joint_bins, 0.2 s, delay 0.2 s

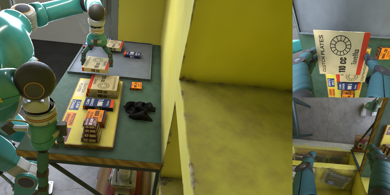R joints 130 127 -90 110 105 -102 -79, 340 -522 165, 0 -1 -100, 0 100 -1, 126, tips 0 -75 146, 12 74 147, -12 74 147. L joints 109 66 -62 123 -79 97 74, 413 134 100, -1 0 -100, 99 -15 -1, 112, tips 0 64 147, 12 -64 147, -12 -64 148. Torso joints 377. Base. Camera 480 -931 654, 14 81 -57, 99 -11 9

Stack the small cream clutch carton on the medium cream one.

128 128 128 128 128 128 128 255 128 128 128 128 128 128 128 128 128 133 107 123 109 123 129 132 196 128 128 128 128 128 128 128 128 128 128 128 128 128
